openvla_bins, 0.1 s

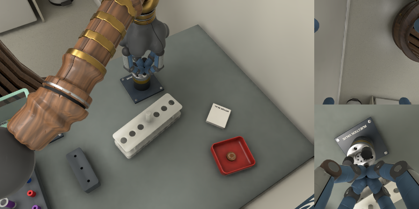R -37 -111 718, -2 50 86, 72 61 -33, 6, tips 0 -13 176, 12 0 175, 1 12 176, -13 1 175. L -177 -542 983, -2 51 86, -6 86 -51, 195, tips 0 110 179, 110 0 179, 0 -110 179, -110 0 179. Base. Camera 688, 2 -50 -86

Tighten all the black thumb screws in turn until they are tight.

128 128 128 127 147 160 0 128 128 128 127 128 127 128 127 127 129 128 127 128 128 128 128 128 128 255 128 128 128 128 128 128 128 128 128 128 128 128 128 128 128
